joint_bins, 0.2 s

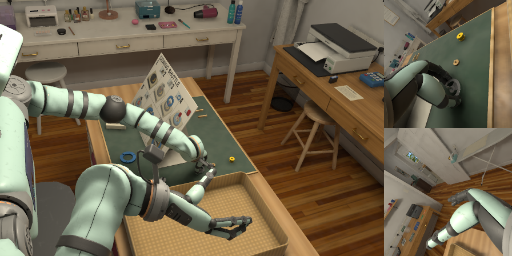R joints 5 101 39 135 -146 97 -39, 412 -354 525, 93 34 -13, 27 -88 -38, 81, tips 13 -10 103, 18 89 104, 3 90 105. L joints 69 22 -75 49 65 -88 125, 626 174 22, 0 0 -100, -68 -74 0, 37, tips 13 -15 104, 18 -64 105, 3 -65 105. Torso joints 331. Base. Camera 179 -686 979, 33 71 -62, 93 -36 8

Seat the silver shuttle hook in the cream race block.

128 128 128 128 128 128 128 255 128 128 128 128 128 128 128 128 128 128 131 129 134 129 125 129 69 128 127 128 128 129 128 128 128 128 128 128 128 128
